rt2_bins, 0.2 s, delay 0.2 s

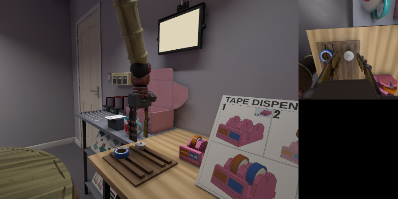R 533 267 81, -1 0 -100, 100 -3 -1, 56. Base. Camera 131 -220 308, 68 73 -12, 73 -68 2

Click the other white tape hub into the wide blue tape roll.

0 128 128 125 128 128 128 200 128 128 128
